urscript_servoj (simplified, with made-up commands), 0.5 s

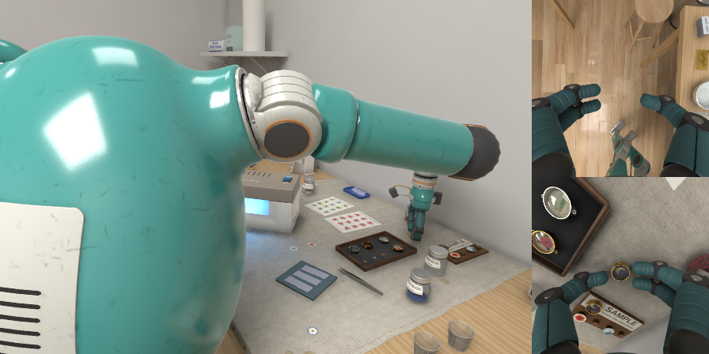R joints 44 77 -38 71 83 -76 9, 460 -554 772, 0 0 -100, 99 -14 0, 30, tips 0 -24 129, 12 23 130, -12 23 131. L joints 57 119 -47 135 -100 66 -2, 378 441 983, 34 25 -91, 64 -77 2, 50, tips 0 34 131, 12 -32 132, -12 -33 132. Torso joints 452. Base. Camera -426 -311 1226, 92 19 -33, 20 -98 1
right: servoj([0.7629, 1.3418, -0.6667, 1.2407, 1.4552, -1.3218, 0.1615])
right: rq_move(195)
right: set_thumb([0.000, -0.024, 0.129])
right: set_index([0.012, 0.023, 0.130])
right: set_middle([-0.012, 0.023, 0.131])
left: servoj([1.0024, 2.0802, -0.8215, 2.3609, -1.7427, 1.1479, -0.0409])
left: rq_move(155)
left: set_thumb([0.000, 0.034, 0.131])
left: set_index([0.012, -0.032, 0.132])
left: set_middle([-0.012, -0.033, 0.132])
set_torso([0.452])
set_base([0.000, 0.000, 0.0000])

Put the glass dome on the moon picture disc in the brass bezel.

right: servoj([0.7076, 1.4769, -0.6066, 1.4354, 1.4827, -1.3163, 0.2644])
right: rq_move(119)
right: set_thumb([0.000, -0.043, 0.143])
right: set_index([0.012, 0.042, 0.145])
right: set_middle([-0.012, 0.043, 0.145])
left: servoj([1.0024, 2.0835, -0.8227, 2.3629, -1.7423, 1.1450, -0.0406])
left: rq_move(117)
left: set_thumb([0.000, 0.043, 0.144])
left: set_index([0.012, -0.042, 0.146])
left: set_middle([-0.012, -0.043, 0.146])
set_base([0.000, 0.000, 0.0001])
